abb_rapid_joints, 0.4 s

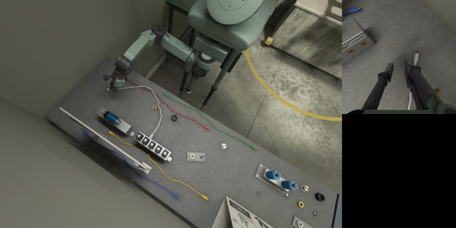R joints 91 101 -75 99 -96 86 47, 685 -387 84, 34 -28 -90, -60 -80 2, 28. Torso joints 579. Base. Camera 941 140 968, -34 -14 -93, -54 84 7
MoveAbsJ [91.3,101.4,-74.9,99.3,-96.2,85.7,46.5], vmax, fine, tool0;
g_MoveTo 27.5;
Set_torso [578.7];
Set_base [0.0,0.0,0.0];

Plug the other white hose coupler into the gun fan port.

MoveAbsJ [85.4,102.4,-77.7,79.9,-88.4,94.7,40.5], vmax, fine, tool0;
